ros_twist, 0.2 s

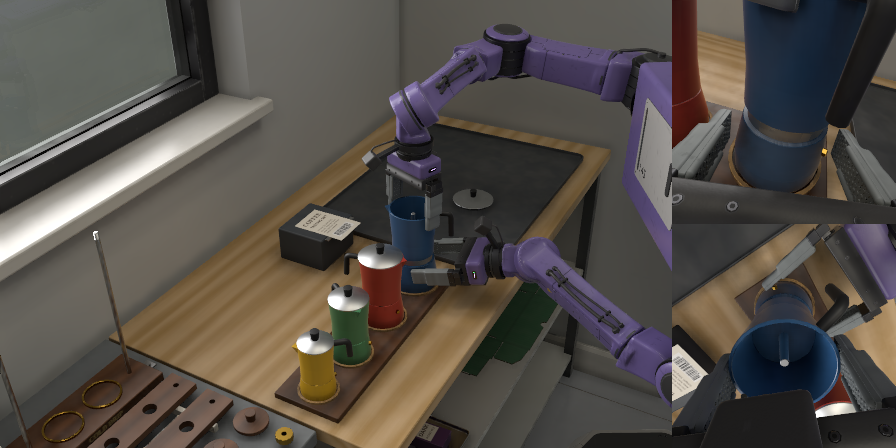R 524 -107 169, 0 0 -100, -64 77 0, 91. L 499 -97 63, 91 -34 -22, -35 -94 0, 94. Camera 592 1180 940, 5 -85 -52, -100 -3 -5

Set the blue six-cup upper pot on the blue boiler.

right_twist: {linear: {x: -0.002, y: -0.001, z: -0.033}, angular: {x: 0.00, y: 0.00, z: 0.00}}
right_gripper: {position: 0.081}
left_twist: {linear: {x: 0.058, y: -0.022, z: -0.014}, angular: {x: 0.00, y: 0.00, z: 0.00}}
left_gripper: {position: 0.094}
